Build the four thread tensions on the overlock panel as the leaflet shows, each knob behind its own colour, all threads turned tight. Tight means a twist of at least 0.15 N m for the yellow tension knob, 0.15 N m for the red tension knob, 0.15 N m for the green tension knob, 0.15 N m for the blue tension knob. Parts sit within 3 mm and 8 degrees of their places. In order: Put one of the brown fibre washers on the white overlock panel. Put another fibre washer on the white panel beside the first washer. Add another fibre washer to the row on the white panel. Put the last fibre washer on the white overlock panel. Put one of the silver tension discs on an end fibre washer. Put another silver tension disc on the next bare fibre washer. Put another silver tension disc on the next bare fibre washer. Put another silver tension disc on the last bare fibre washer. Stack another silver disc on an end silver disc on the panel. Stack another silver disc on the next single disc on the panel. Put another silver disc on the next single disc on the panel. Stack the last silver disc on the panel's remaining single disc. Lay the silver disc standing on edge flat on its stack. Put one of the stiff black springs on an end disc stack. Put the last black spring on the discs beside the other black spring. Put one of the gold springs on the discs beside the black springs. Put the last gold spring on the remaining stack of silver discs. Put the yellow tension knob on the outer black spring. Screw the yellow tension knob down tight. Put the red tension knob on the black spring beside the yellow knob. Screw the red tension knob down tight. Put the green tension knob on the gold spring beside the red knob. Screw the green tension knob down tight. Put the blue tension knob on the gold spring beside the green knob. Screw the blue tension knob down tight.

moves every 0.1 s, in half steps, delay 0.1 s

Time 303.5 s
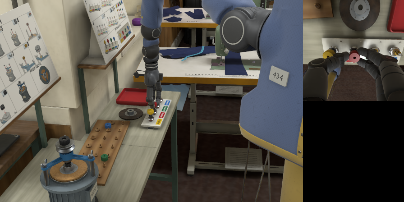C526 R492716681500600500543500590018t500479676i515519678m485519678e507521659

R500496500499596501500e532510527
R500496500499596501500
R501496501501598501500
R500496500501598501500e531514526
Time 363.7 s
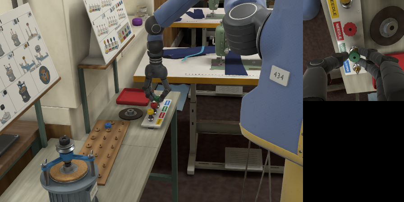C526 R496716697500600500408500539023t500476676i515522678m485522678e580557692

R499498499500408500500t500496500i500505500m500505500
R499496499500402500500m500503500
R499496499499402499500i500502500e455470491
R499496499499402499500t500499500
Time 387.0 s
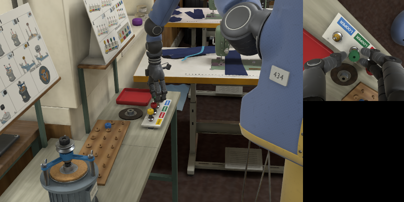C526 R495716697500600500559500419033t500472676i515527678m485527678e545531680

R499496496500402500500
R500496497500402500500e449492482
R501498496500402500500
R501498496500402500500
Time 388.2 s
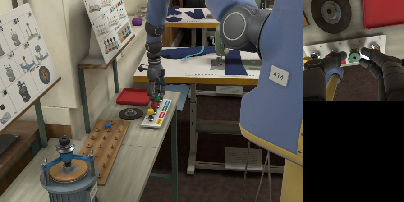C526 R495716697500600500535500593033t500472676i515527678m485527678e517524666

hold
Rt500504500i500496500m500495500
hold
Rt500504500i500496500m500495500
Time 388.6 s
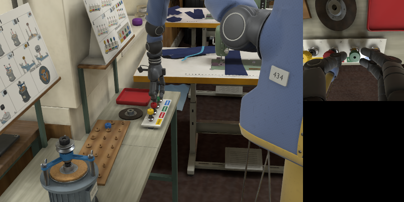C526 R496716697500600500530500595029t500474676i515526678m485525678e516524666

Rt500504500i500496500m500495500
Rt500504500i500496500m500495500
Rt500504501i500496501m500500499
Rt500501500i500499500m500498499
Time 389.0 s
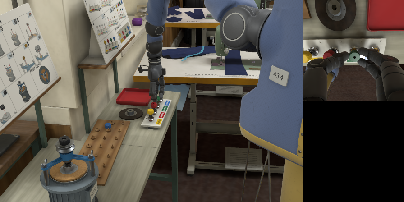C526 R496716697500600500530500595022t500477677i515522678m485522679e516524666

Rt500510496i500493497m500491497
Rt500517493i500487495m500484495
Rt500516493
R500496500500512500500t500516494e507512510
R499496499500552500500i500488496
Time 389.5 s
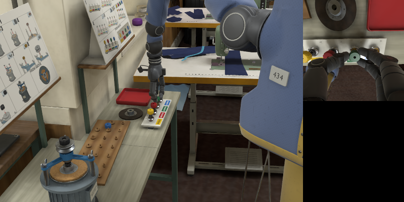C526 R496717697500600500531500595018t500479676i515520678m485520678e516524666

R499496499501586501500t500517493
R500496500501598501500t500519492i500486495m500484495e541516530
R500496500500600500500t500521491i500484494m500482494
R500496500500600500500t500523490i500483493m500481493
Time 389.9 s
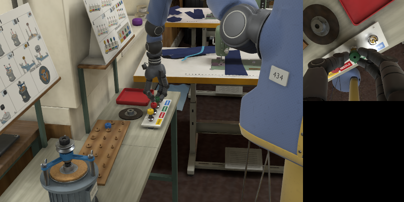C526 R495716697500600500582500558018t500479676i515520678m485519678e524524670

R499496499501600501500e543522527
R500496497501602501500m500482493
R501496499500602500500
R501496499500600500500e539528526
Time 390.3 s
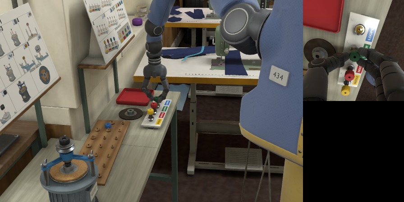C526 R495717697500600500597500474017t500479676i515520677m485519678e537528676

R501496499500600500500
R501496499500600500500
R501496496503600500500e539534526
R501496496503600500500
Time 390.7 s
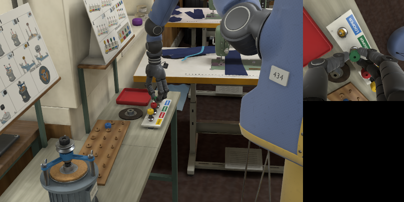C526 R495716698500600500551500414017t500479676i515519677m485519678e549532681

R501498496500600500500
R501496496500600500500e538538522
R501496496500600500500
R501498496500602500500
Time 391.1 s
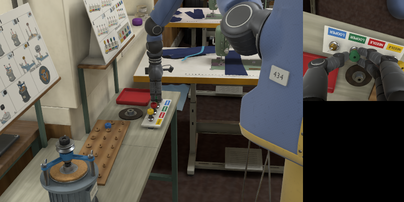C526 R496716698500600500476500403017t500479676i515519677m485519678e559539686

R501498496500600500500e534542520
R500496494500600500500
R500498494501596499500
R500498494501584499500e525542514
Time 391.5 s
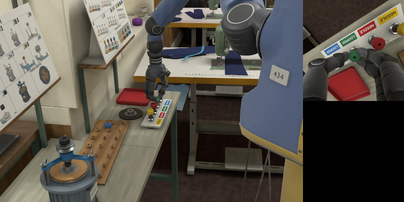C526 R496716698500600500421500439017t500479676i515519677m485519678e567544688

R499496496500574500500
R499496496500570500500
R499498496500568500500
R499498496500568500500
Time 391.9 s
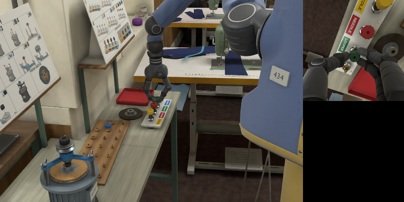C526 R496716697500600500400500491017t500479676i515519677m485519678e574551690

R500496497500568500500
R500498497501568499500e515536510
R499498499501560499500i500486495m500481493
R500496500500536500500
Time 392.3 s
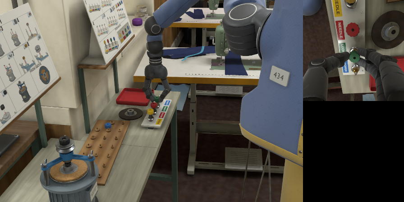C526 R496717697500600500408500540017t500479676i515517677m485520678e579557692

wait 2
Rt500521491i500489496m500481493
Rt500510496i500495498m500491497
Rt500499500i500501500m500501500
Rt500498500i500502500m500502500
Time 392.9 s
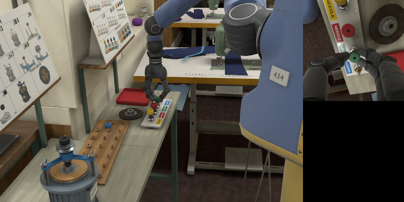C526 R496716697500600499412500548018t500479676i515517677m485521678e580559692

Rt500497500i500503500m500502500
Rt500497500i500504500m500503500
Rt500494500i500507500m500505500
R501498499i500508500
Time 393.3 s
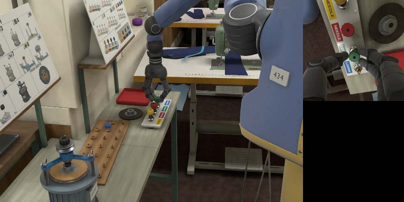C526 R496716697500600499413500549027t500474676i515522677m485525679e581559692

Rt500497500i500508501m500502500
Ri500503501
hold
R500492497
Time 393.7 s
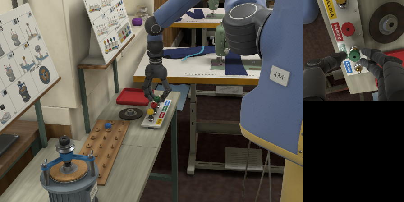C526 R496716697500600500413500549035t500471676i515529678m485528679e581559692

R500486497i500499500
R500478497
R500470497
R493462493503498500500
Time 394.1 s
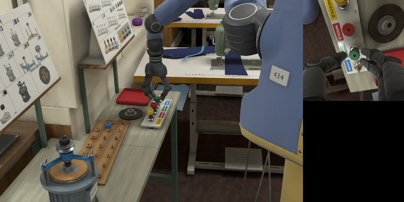C526 R496713697500600500413500549034t500471676i515528678m485528679e581557692

R486454486507494499500
R462468467513484499500e451488498
R433496445517474497500e408504503
R416514431523466497500e384516504
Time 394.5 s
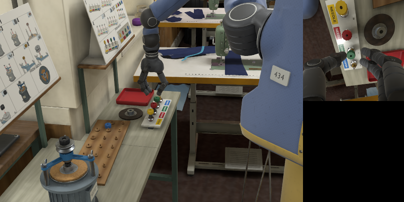C526 R490706692500600507409497541034t500471676i515528678m485527679e578552691

R412520427528462500500e373520498
R413520425531458503500e370524493
R418520427532456505500e371528488
R418520427532454508500e377538486
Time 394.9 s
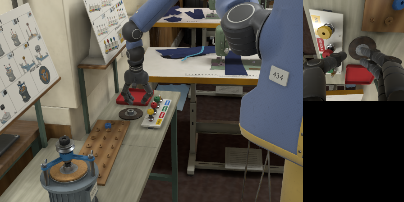C526 R471711678495596527401492511034t500471676i515528678m485527679e553554690

R416520428530454510500e384544481
R419520431525460512500e397546480
R427520437522464512500e411546480
R436518445518472510500e427540482
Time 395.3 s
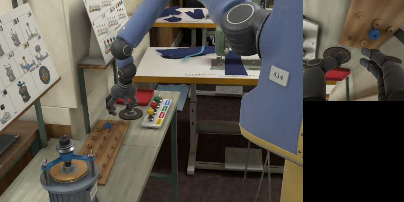C526 R452716663477588541404486477034t500471676i515528678m485527679e529562687

R447516454513480507500e439538484
R465516470508486506500e456528487
R480520483
R494514494501498501500
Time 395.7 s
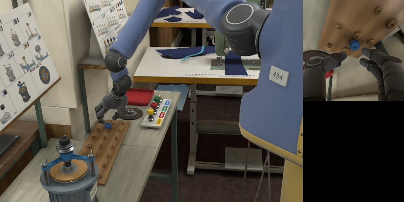C526 R441721655467583545409484462034t500471676i515528678m485527679e514571683

hold
hold
R504496499
hold
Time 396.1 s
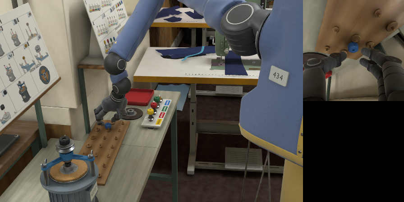C526 R440722655467583545409484462034t500471676i515528678m485527679e513571683

hold
R503496500
hold
R504496499
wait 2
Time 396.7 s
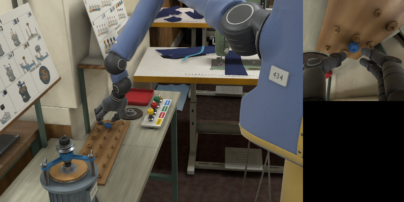C526 R441722655467583545409484462034t500471676i515528678m485527679e513571683

R496506501
R491514503
R496514501
R500510500
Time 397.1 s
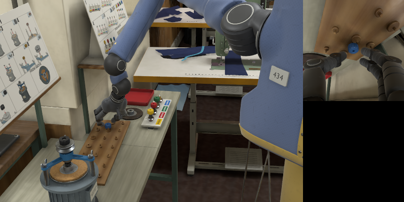C526 R440724655467583545409484462034t500471676i515528678m485527679e512572682

R501508499
R503508497
R503506497
R501502499
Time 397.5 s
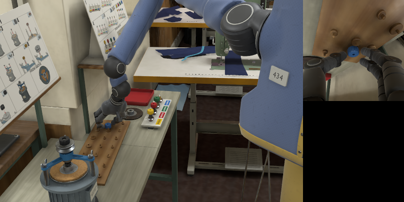C526 R440726655467583545409484462034t500471676i515528678m485527679e510573682

Rt500499500
Rt500504500i500496500m500495499
Ri500495500m500494500
Rt500504500i500495500m500494500
Rt500504500i500495500m500496500
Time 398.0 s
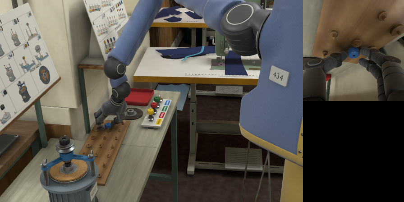C526 R440727655467583545409484462029t500473676i515525678m485524678e510573681

Rt500500501i500499500m500499500
Rt500509497i500492497m500493497
Rt500517493i500486495m500487495
Rt500522490i500481493m500483493
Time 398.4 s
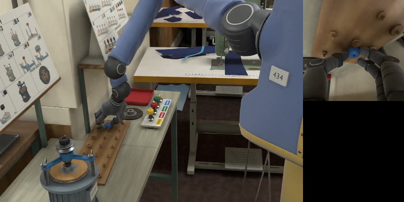C526 R439727655467583545409484462023t500476677i515524678m485520678e510573682

Rt500518492m500489496
Rt500515494i500480493m500495499
Ri500479493m500498500
Rm500497499
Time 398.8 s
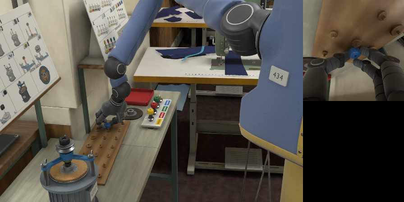C526 R439727655467583545409484462013t500481674i515524678m485509674e510573682

Rt500514495i500480493m500498499
Rt500513496i500482494m500499500
R501494499t500512496i500481494
R501490499i500484495
